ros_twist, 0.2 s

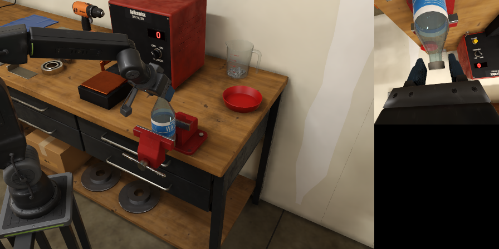R 395 111 251, 45 46 -77, -71 71 0, 50. Camera 277 -686 767, 19 76 -62, 97 -24 0

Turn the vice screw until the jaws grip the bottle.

twist: {linear: {x: 0.000, y: 0.000, z: -0.002}, angular: {x: 0.00, y: 0.00, z: 0.00}}
gripper: {position: 0.050}
